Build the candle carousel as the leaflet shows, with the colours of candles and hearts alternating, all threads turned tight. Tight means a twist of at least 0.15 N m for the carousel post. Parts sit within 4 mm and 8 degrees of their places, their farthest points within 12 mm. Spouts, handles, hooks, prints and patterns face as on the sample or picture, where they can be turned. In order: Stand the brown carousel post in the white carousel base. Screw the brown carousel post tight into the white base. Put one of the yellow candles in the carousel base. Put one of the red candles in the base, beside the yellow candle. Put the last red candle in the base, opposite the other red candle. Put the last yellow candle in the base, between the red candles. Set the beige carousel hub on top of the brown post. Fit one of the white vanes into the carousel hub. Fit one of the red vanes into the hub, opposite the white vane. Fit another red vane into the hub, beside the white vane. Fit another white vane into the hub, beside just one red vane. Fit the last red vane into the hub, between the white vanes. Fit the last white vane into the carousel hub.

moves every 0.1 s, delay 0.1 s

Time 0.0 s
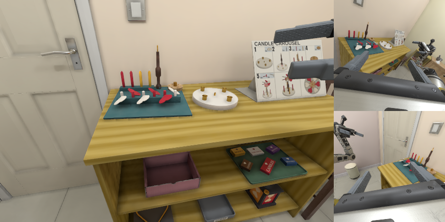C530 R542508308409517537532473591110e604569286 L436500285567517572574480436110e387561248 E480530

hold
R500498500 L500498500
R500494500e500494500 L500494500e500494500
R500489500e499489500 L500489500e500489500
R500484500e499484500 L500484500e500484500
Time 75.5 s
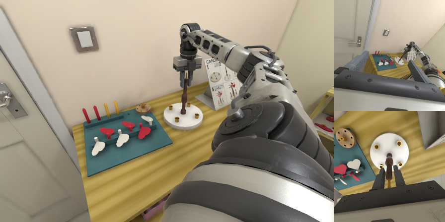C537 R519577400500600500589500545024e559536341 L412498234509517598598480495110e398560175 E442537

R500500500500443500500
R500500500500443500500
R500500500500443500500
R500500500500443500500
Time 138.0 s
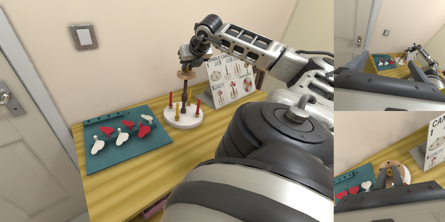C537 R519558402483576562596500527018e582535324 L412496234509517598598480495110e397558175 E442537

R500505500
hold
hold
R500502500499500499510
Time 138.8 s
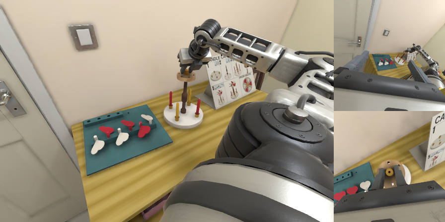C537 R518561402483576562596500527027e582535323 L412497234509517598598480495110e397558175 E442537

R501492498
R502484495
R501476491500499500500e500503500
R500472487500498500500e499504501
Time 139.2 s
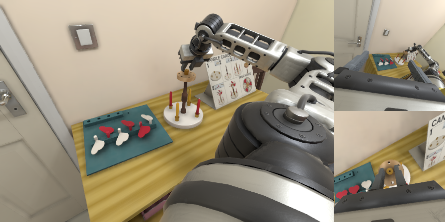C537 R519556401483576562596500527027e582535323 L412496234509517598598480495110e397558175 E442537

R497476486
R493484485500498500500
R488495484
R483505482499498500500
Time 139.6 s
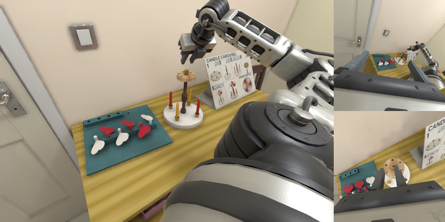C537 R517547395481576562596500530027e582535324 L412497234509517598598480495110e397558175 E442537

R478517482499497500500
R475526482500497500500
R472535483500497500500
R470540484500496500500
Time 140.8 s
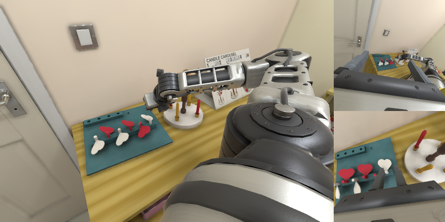C537 R484592375473577558590500543027e570534335 L412497234509517598598480495110e397558175 E442537

R494511498
R498503500500499501500
hold
hold
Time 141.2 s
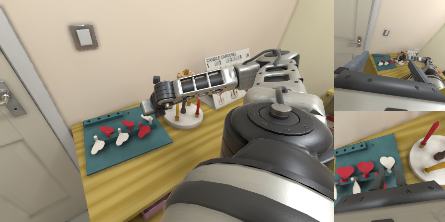C537 R481596374471576558589500545027e566534337 L412497234509517598598480495110e397558175 E442537

R497507500
R494515500
R494520502
R495520504
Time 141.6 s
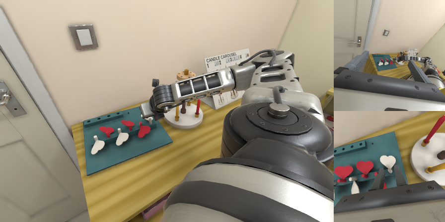C537 R480600374471577557589500545027e565535338 L412497234509517598598480495110e397558175 E442537

R496518505
R497514505
R499508503
hold
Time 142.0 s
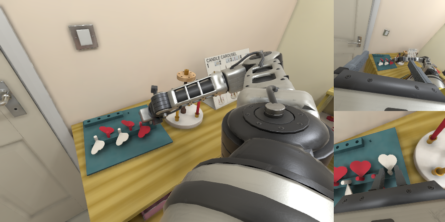C537 R478607376471577557589500545027e560536340 L412497234509517598598480495110e397558175 E442537

hold
R500500500500500500473
hold
hold
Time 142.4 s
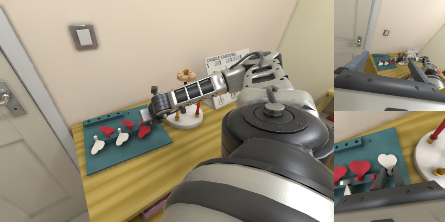C537 R478607376471576557589500545011e560536341 L412497234509517598598480495110e397558175 E442537

hold
hold
hold
R500492500
R500484500
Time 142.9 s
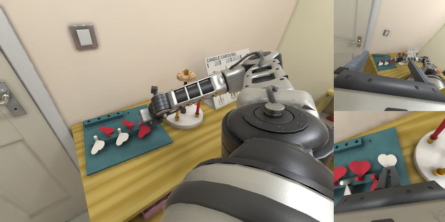C537 R478607376471576557589500545009e560536341 L412497234509517598598480495110e397558175 E442537

R500475500
R500470500
R502464502500502500500
R505460504500503500500
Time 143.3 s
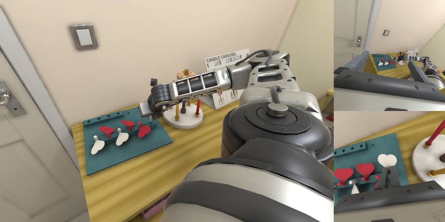C537 R478598376471577557589500545009e563535339 L412497234509517598598480495110e397558175 E442537

R509457508500503500500
R512456511501503500500
R516457515501503500500
R519459518501503500500e510503493 Le500500501
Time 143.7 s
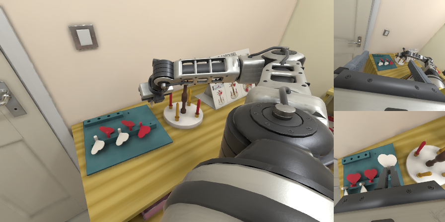C537 R482580379473576559591500541009e568533336 L412497234509517598598480495110e397558175 E442537

R523461521500504500500
R526462523500504500500
R529464525501504500500
R530465526501503500500
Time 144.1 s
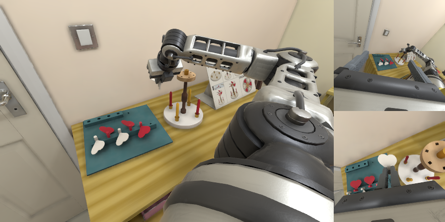C537 R491563388476576560593500536009e572534333 L412497234509517598598480495110e397558176 E442537

R531468528501503500500
R532471528501504500500
R531477527501504500500
R528484524500503500500
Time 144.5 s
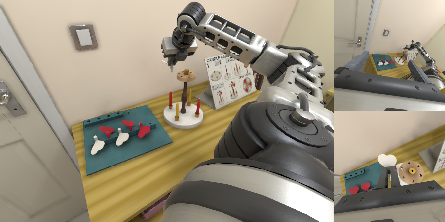C537 R504549399479575562595500532009e574534331 L412497234509517598598480495110e397558176 E442537

R523494520500502500500
R518502516501502500500
R512510511501502500500e503504497
R507513507
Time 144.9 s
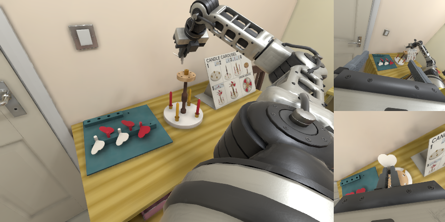C537 R514545408481575563596500529009e575534331 L412497234509517598598480495110e397558176 E442537

R503509503
R501503500500501500500
hold
hold
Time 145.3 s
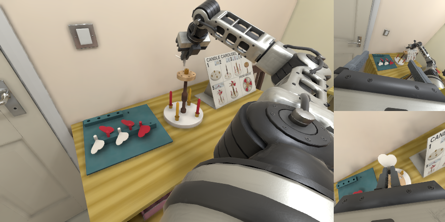C537 R516548410482575563596500527009e576535330 L412496234509517598598480495110e397558176 E442537

R500505501
R501510501500501499500
R501511501
R500510500500501500500
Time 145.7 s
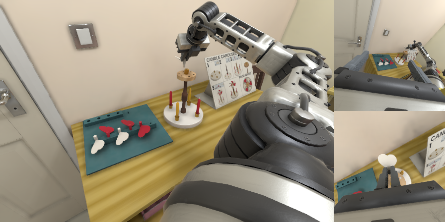C537 R516550410483575564596500526009e576535330 L412496234509517598598480495110e397558176 E442537

R500510500
R500510500
R500509500
R500508500
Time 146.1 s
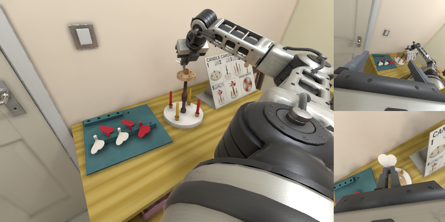C537 R516555410483575564597500525009e577535329 L412496234509517598598480495110e397558176 E442537

R500506500
R500504500
hold
hold
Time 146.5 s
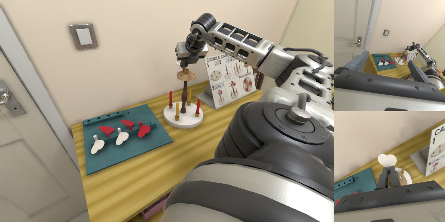C537 R516556410483575564597500525009e577535328 L412496234509517598598480495110e397558176 E442537

R500505500
R500509500
R501511500498500500500
R501510501
hold
